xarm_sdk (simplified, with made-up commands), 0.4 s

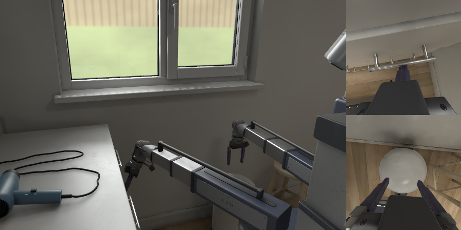R 732 -171 23, 0 0 -100, 0 -100 0, 80. L 616 511 41, 4 38 -92, 100 -9 0, 0. Camera -499 645 793, 90 -30 -32, -32 -95 1
right.set_servo_cartesian([732.2, -170.8, 22.9, 180.0, 0.1, 0.0])
right.set_gripper_position(850)
left.set_servo_cartesian([615.6, 511.1, 41.0, 179.9, -22.6, 85.1])
left.set_gripper_position(0)

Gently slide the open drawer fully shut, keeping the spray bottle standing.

right.set_servo_cartesian([732.1, -171.2, 23.0, 180.0, 0.1, 0.0])
left.set_servo_cartesian([616.3, 522.7, 41.9, 179.8, -22.6, 85.0])
